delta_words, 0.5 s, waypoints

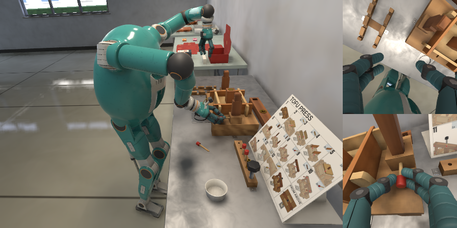R 228 576 928, 87 49 9, -2 22 -98, 9, tips 0 -14 145, 12 10 145, -12 15 146. L 198 350 1311, 1 100 0, 43 0 -90, 56, tips 0 37 146, 12 -36 147, -12 -36 146. Base. Camera 1418, -2 51 86, 100 5 0

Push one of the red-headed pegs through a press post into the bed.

R right 0 open 5t500497500i500503500m500503500 L open 1t500501500i500500500m500500500 B500500500
